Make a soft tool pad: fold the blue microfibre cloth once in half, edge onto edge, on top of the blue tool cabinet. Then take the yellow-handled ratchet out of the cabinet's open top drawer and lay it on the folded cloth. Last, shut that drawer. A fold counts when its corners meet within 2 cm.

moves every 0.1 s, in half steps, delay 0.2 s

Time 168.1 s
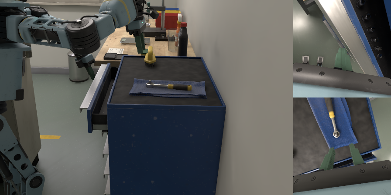C524 R497591574517598497482500402039e450560512 L438648647540591500564472428000e355577690

L553500503500500492500
L540500502
L535500501501500496500
L529500500501500496500
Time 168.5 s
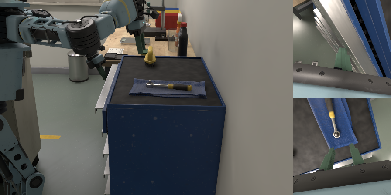C524 R497591574517598497482500402039e450560512 L449648647545589499562468428000e358579684

L502500500
L470498498498500498512
L443490500
L426482501500500500534
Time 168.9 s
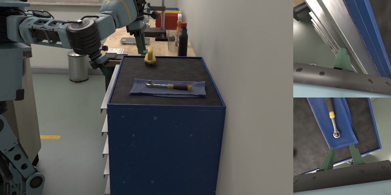C524 R497591574517598497482500402039e450560512 L452648647547588500561467428000e360580681

L422468500
L427458499500500500524
L441464498
L459474500e482476525
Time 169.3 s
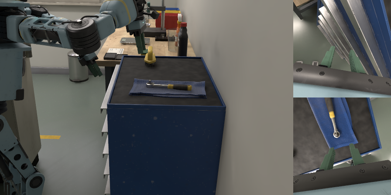C524 R497591574517598497482500402039e450560512 L437643647548588500561467428045e353576693

L480486500
hold
hold
hold
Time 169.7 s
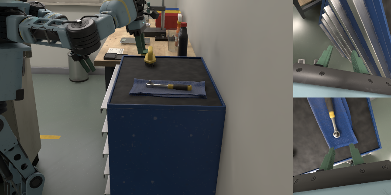C524 R497591574517598497482500402039e450560512 L429638647548588500561467428050e349571699

hold
hold
hold
hold
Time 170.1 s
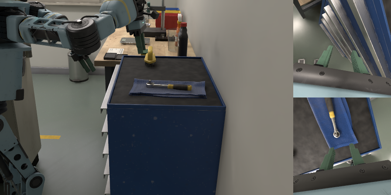C524 R497591574517598497482500402039e450560512 L429638647547588500561467428050e349571699

hold
hold
hold
hold
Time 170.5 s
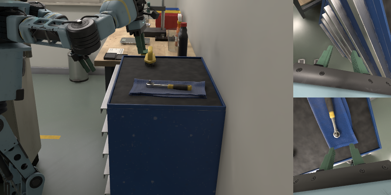C524 R497591574517598497482500402039e450560512 L429638647547588500561467428050e349571699

done
